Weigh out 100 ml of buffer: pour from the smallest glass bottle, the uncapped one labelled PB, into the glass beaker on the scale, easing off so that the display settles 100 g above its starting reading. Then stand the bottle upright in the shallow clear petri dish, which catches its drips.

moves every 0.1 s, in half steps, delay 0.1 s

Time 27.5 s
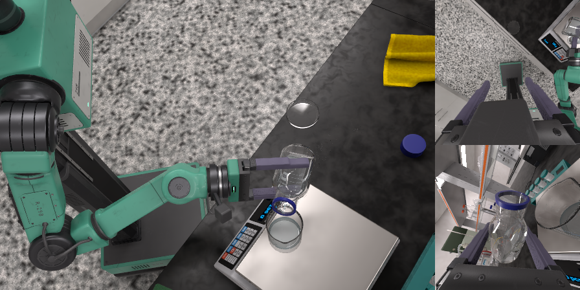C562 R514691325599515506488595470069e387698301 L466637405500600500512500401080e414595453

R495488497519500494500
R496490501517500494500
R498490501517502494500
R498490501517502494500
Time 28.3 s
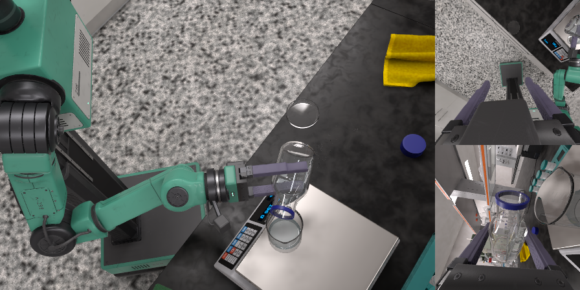C562 R514688324600505508495600494069e384702310 L466637406500600500512500401080e414595453

R498494501501500497500
hold
hold
hold
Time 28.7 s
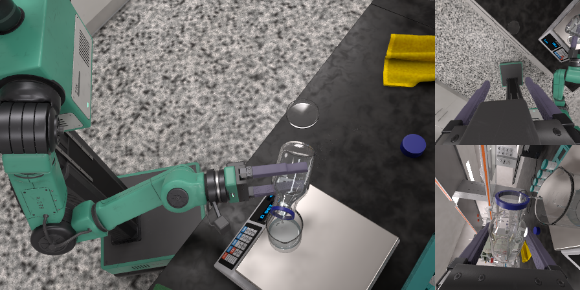C562 R514688324600504508496600494069e384702310 L466637405500600500512500401080e414595453

hold
R496498501
R497500503496500501500
R497502503491500503500
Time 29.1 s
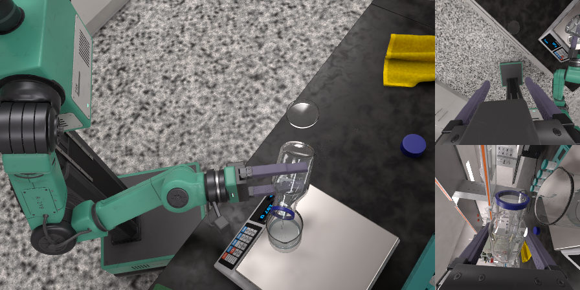C562 R514688324600505508496600494069e384702310 L466637405500600500512500401080e414595453

R497504503483500506500
R497506503479498507500
R497508505475498508500
R497508505473500509500
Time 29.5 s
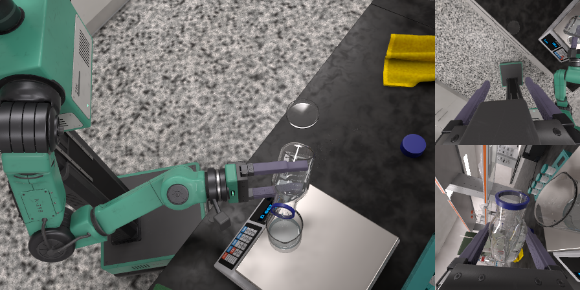C562 R514690325599511507491597478069e385699304 L466637405500600500512500401080e414595453

R501508508475500506500
R499506511479500505500
R499502509489500504500
hold
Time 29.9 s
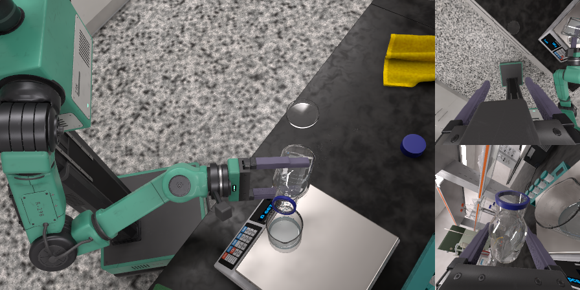C562 R515692326599516505486592464069e388698301 L466637405500600500512500401080e414595453

hold
hold
hold
hold
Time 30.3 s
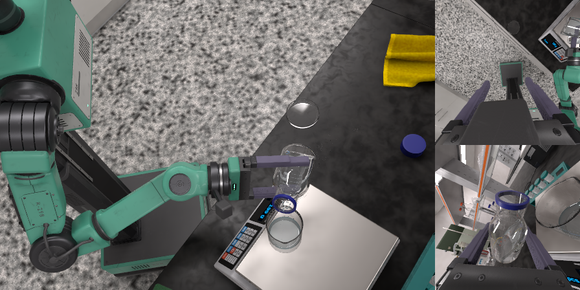C562 R515692326598517505486592464069e388697301 L466637405500600500512500401080e414595453

hold
hold
R498494507494500500500
R500492513490500501500
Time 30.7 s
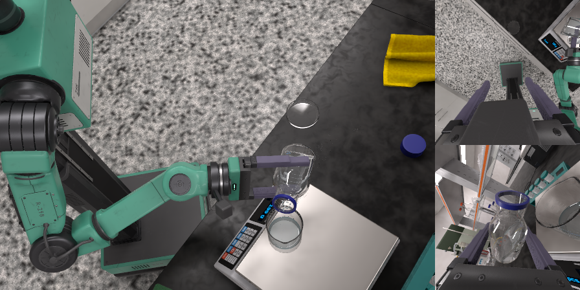C562 R515692327598517505486592462069e388697300 L466637405500600500512500401080e414595453

R504490520485500505500e525496494
R506490525481500506500e535494490
R509490533475500508500
R510490537471500508500
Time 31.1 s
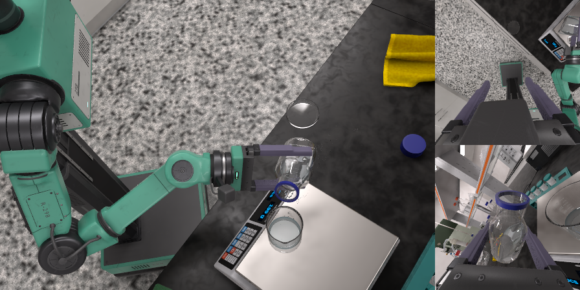C562 R516691331598521502483586452069e393697299 L466637405500600500512500401080e414595453

R511490540467498509500
R512492542466498511500
R511492545464498512500
R512494549465498510500
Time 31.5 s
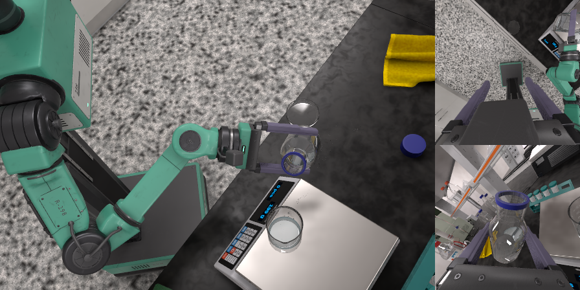C562 R520690340596529495476567430069e409695299 L466637405500600500512500401080e414595453

R513498551465498510500
R513502551465498510500
R511504553465496510500
R510508556465496510500
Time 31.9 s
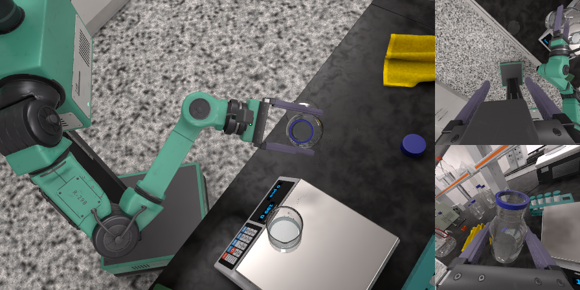C562 R523691351594533488473544414069e421695307 L466637406500600500512500401080e414595453

R511512558463498510500
R511516564463496510500
R510524573466496511500
R508534580468496511500
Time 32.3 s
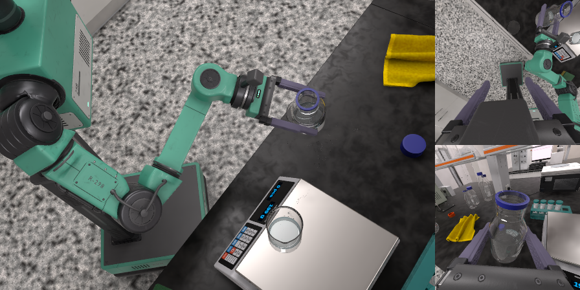C562 R525694362591536481473520406069e428695316 L466637406500600500512500401080e414595453

R508546586472496510500
R505558589479494507500
R501568586491494503500
R500576576
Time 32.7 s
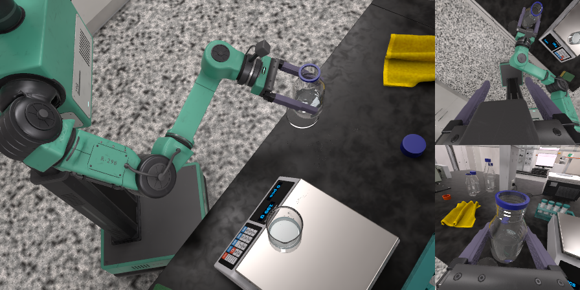C562 R528708383590537476475500403069e435695336 L466637406500600500512500401080e414595453

R496580558500496500500
R496576544
R494568527503498501500
R494558515
